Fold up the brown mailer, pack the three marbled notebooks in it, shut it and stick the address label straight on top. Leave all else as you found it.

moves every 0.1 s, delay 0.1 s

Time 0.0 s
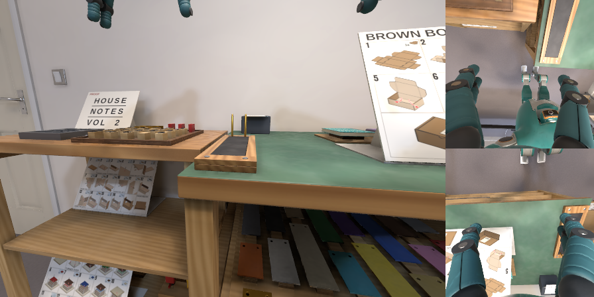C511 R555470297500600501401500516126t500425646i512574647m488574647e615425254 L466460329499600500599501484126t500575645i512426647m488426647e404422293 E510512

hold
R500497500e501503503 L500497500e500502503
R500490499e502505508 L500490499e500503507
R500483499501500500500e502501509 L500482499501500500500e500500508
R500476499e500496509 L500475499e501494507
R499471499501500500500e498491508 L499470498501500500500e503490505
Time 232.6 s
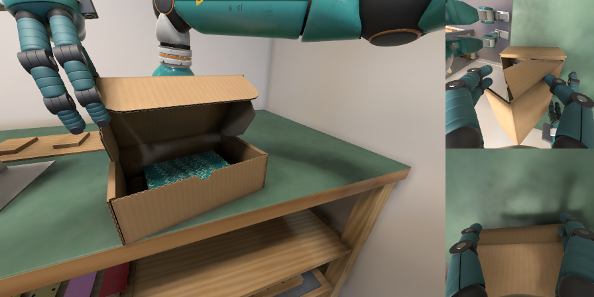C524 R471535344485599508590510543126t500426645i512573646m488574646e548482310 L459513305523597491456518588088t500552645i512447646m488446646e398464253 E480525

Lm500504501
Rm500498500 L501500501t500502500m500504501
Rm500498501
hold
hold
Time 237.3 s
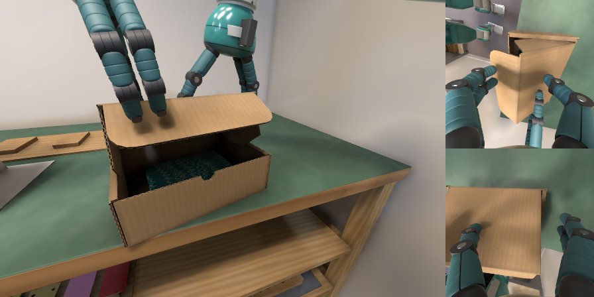C524 R497516332483598505581511557126t500425645i512573646m488573647e578475310 L474511303516599500450508586077t500548645i512454646m488454647e405459258 E480525

R498499501 L500513501507500504500t500498500i500502500m500502500
R489492506 L500508501i500499501m500498500
R477487512t500499500 L500503500502500501500i500496501
R463495515t500497499 L499502500t500502500m500498500
R455510516 Lt500501500
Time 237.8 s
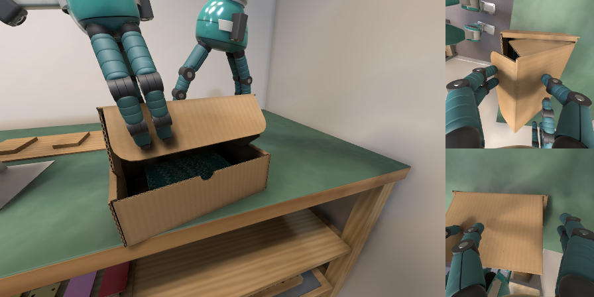C524 R488514336484599505581511557126t500428646i512573646m488573647e567473311 L474515304512599508450499587074t500546645i512454647m488455647e404459258 E480525

R456522514
R463528512
R477536508 L500500500
R490541504
R499531500 Li500501499
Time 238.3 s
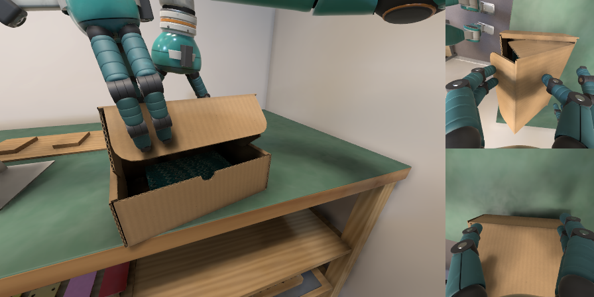C524 R473528341484599505581510558126t500426646i512573646m488573647e551480310 L474515304512599508450499587075t500546645i512453647m488455647e405459258 E480525

R502517498
R502507498 Li500502500
hold
hold
Li500502500
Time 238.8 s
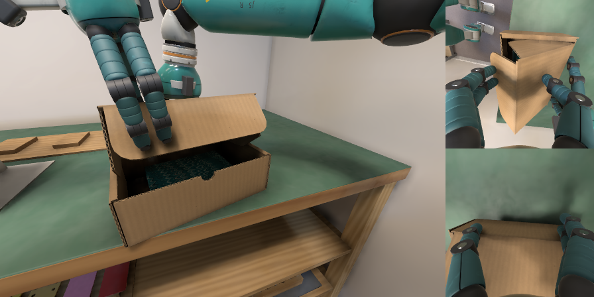C524 R473535341484599505581510557126t500426646i512573646m488573647e552482310 L474515304512599508450499587075t500546645i512454646m488455647e404459258 E480525

hold
R500500500m500499499 L499501501502500501500t500491500i500501500m500508500
R501499502 L499501503505500503500t500494500i500505500m500504500
L498502504507500504500t500495500m500504500
Rm500501500 L498503503508500505500t500495500i500508500m500505500
L498503503508499504500t500495500m500505500
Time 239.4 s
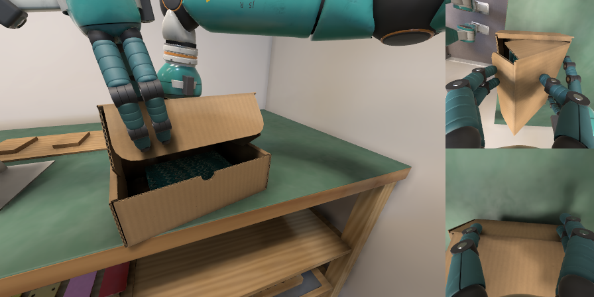C524 R473534341484599505581511557126t500426646i512573646m488572646e552482310 L473516305507599515450491586067t500541645i512456646m488458647e404458258 E480525

L498502503507500504500t500495500i500507500m500506500
R500500501500499500500 L499505501507500505500t500495500i500506500m500506500
L502511497510500506500t500496500i500507500m500506500
L503515494512500507500t500495499i500506499m500506499
L503516493511500506500t500495499i500506499
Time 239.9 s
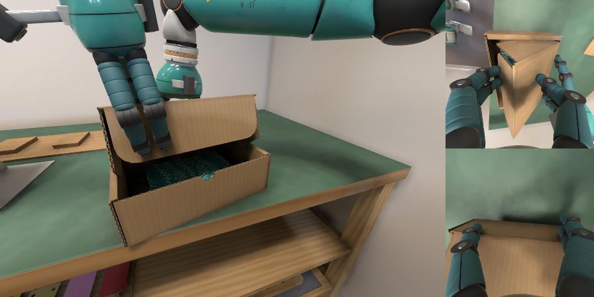C524 R473534341484599505581510558126t500426646i512573646m488573646e552482310 L473519305498595531452472583054t500535645i512463646m488464647e405458259 E480525

L503516494510500506500t500495499m500505499
L503516494510500506500i500504500m500504500
L503512495507500504500
L502507497503500502500
hold
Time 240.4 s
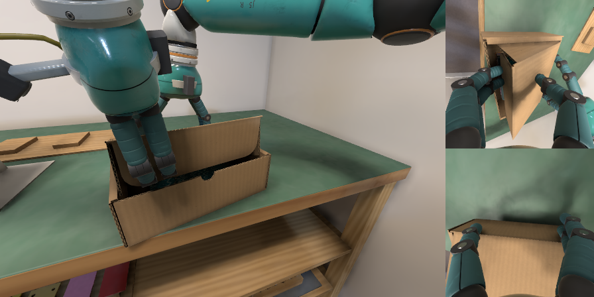C524 R473534341484599505581510558126t500426646i512573646m488573646e552482310 L475525303489587547456453576052t500535645i512465646m488466647e409460261 E480525

Lt500496500m500502500
R500500500 Lt500497500i500502500
L500502499496500498500t500498500i500501500m500501500e498498498
Re499504499 L500502499492500495500t500499500
L501501499489500494500i500501500m500501500
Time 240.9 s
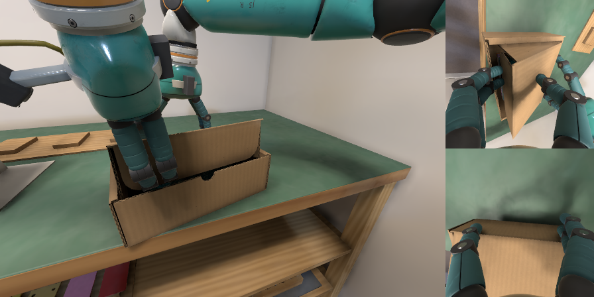C524 R473534341483598505581511558126t500426646i512573646m488573646e552483310 L475525302493591542454460579054t500536645i512464646m488465647e408459260 E480525

L501502499487500493500t500496500i500502500
L500500500489500494500t500492499i500504500m500504499
L500501500
Lt500494499
L501502499
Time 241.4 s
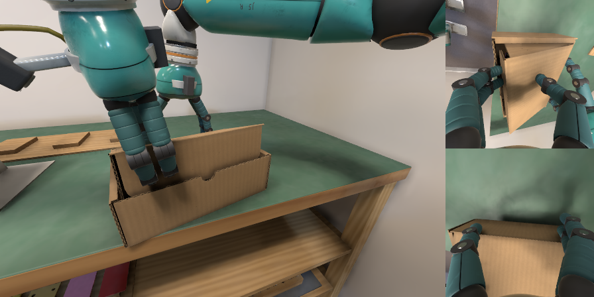C524 R473534341484599505581510558126t500426646i512573646m488573647e552483310 L475525302498595531452472583053t500535645i512464647m488466647e406460259 E480525

hold
L501501499495499497500t500497500i500502500m500502500
L502500498489498494500t500499500i500499500m500499500
L503499497485497491500t500501500i500498500m500498500
L504499497484496490500t500502500i500497500m500497500
L504500497483497490500t500502500i500495500m500496500
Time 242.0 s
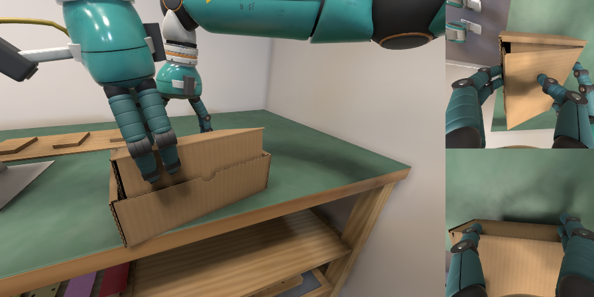C524 R473534341484599505581510558126t500426646i512573646m488573646e552483310 L476524301509599512445495584061t500541645i512462647m488463647e405463259 E480525

L503502497483498490500t500506500i500492500m500492500
L503506498485498491500t500505500i500494500
L502511498489499493500t500504500
L501511498493500496500
L501507499
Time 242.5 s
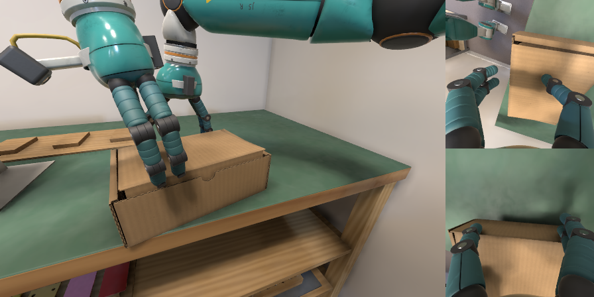C524 R473534341484599505581510558126t500426646i512573646m488573646e552483310 L477527300520598493445517581073t500546645i512456647m488456647e405469259 E480525

hold
hold
Lt500500501
L501501499503501501500t500499501
L502499498509502505500
L504497497514502508500t500499500
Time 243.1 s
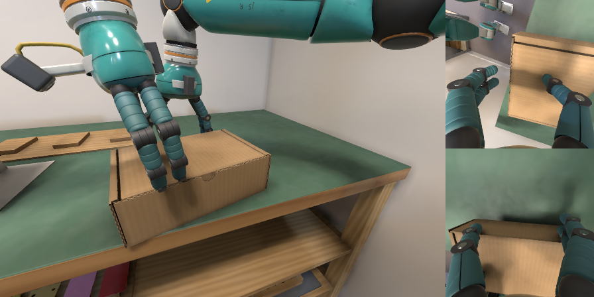C524 R473535341484599505581510558126t500426646i512573646m488573646e552483310 L477528299518598496445513582073t500546646i512456647m488456647e405467259 E480525

L504496497516502509500
L504496497516502509500
L504497498515502509500
L504498498515502509500
L504499498516503509500e511488505
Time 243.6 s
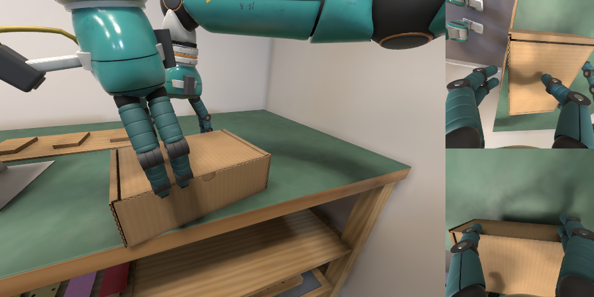C524 R473534341484599505581510558126t500426646i512573646m488573646e552483310 L479526299500596527450476583072t500545646i512456647m488456647e408461261 E480525

L505505501514502508500
L506516505510501506500
R500501499 L504518509505501504500
R501501498 L497510513
R504500501500501500500 L495503515501501500500
